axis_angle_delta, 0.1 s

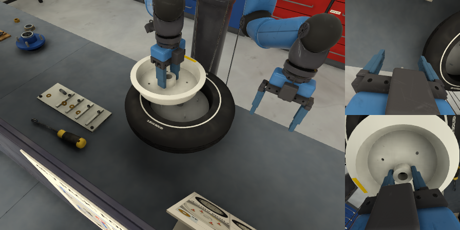R 434 102 174, 4 4 -100, 99 -16 3, 48. L 416 421 183, 25 0 -97, 0 -100 0, 94. Base. Camera 881 382 638, -55 -32 -77, -53 85 3

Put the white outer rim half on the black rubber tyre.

right position: 0.4 4.1 0.2; rotation: -0.17 0.13 0.98 7.3; gripper: 3.8
left position: 0.0 0.0 0.0; rotation: -0.82 -0.50 -0.28 0.1; gripper: 9.4
base: 0.0 0.0 0.0
